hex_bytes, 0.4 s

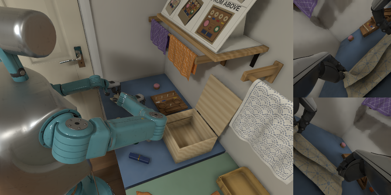R -32 777 784, 12 98 17, 57 -21 79, 0, tips 13 48 121, 22 52 124, 4 56 125. L -184 779 911, 13 98 16, -63 20 -75, 0, tips 13 -47 123, 22 -51 126, 4 -49 126. Base. Camera 807, 1 67 75, 100 -2 0

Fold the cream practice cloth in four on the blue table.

80B7DF82589B7FB7FFFFF80080080080080080080080080080481381775B7FC803FFF800800800800800800800800800800800800
